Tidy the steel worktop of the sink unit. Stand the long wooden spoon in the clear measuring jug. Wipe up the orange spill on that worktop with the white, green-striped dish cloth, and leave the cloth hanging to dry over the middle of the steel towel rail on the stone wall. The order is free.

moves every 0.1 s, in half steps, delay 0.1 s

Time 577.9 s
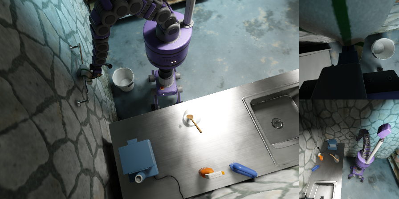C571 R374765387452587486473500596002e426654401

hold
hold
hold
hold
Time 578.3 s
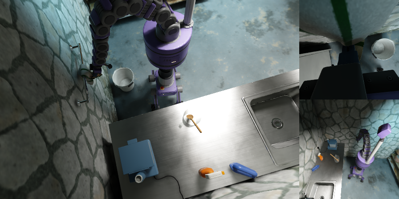C571 R374765387452587486473500596002e426654401

hold
hold
hold
hold
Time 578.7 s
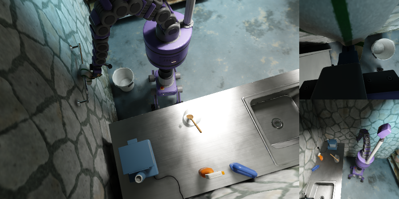C571 R374765387452586486473500596002e426654401

hold
hold
hold
hold
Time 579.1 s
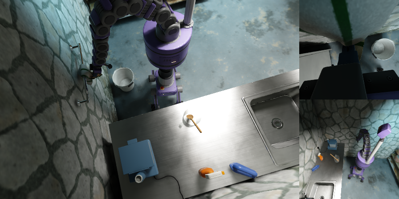C571 R374765387452586486473500596002e426654401

hold
hold
hold
hold
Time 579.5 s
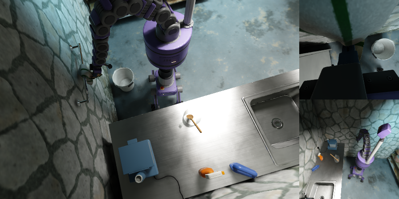C571 R374765387452586486473500596002e426654401

hold
hold
hold
R504498504500500500540
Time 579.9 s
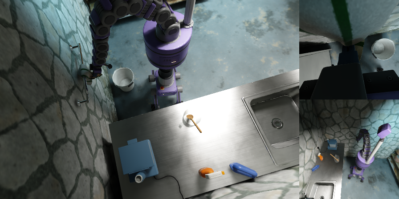C571 R374765387452586486473500596002e426654401

R508498503500500500540
R508496503500500500540
R508494503500502500537
R521488508
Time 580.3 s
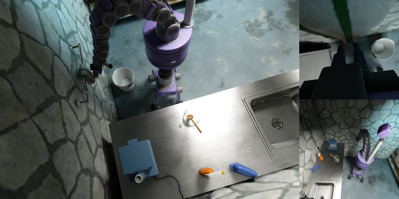C571 R375765387452587486473500596026e427654401

R536480512
R546466515502498498500
R546454515502500496500
R544438513501500494500
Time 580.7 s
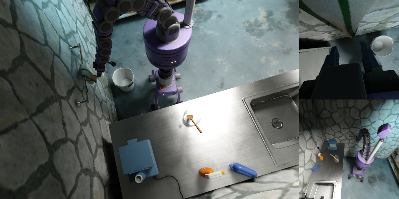C571 R383760389453587487473500596050e431649402

R544428515503500492500
R542426515503500490500
R536426512503500490500
R529442509503500492500
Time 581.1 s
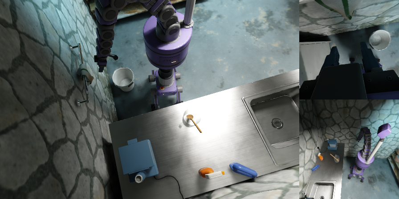C571 R392745392458590488473500596050e441635406

R521460506501500494500
R511478505
hold
hold
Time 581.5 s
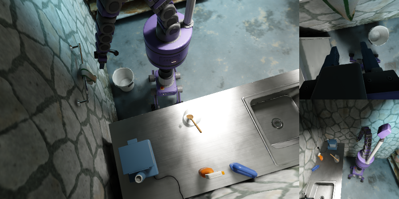C571 R395738393461591489473500596050e447627408

hold
hold
hold
hold
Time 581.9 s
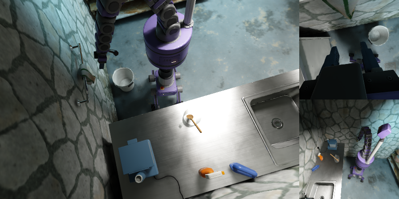C571 R395738393461592489473500596050e447627408

hold
hold
hold
hold
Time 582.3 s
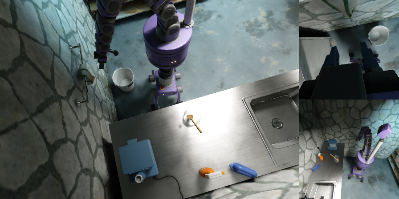C571 R395738393461592489473500596050e447627408

hold
hold
hold
hold
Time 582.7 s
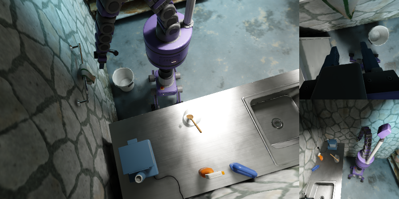C571 R395738393461592489473500596050e447627408

hold
hold
hold
hold
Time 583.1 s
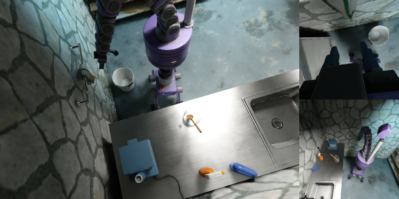C571 R395738393461592489473500596050e447627408

hold
hold
hold
hold
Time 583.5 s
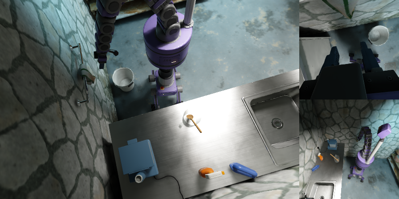C571 R395738393461592489473500596050e447627408

hold
hold
hold
hold
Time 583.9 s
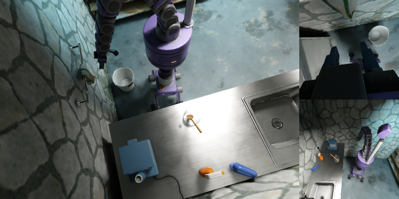C571 R395738393461592489473500596050e447627408

hold
hold
hold
hold
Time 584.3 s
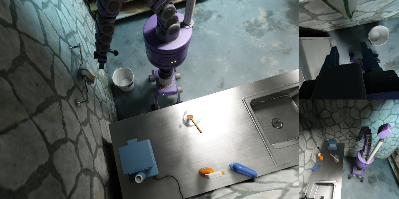C571 R395738393461592489473500596050e447627408

done
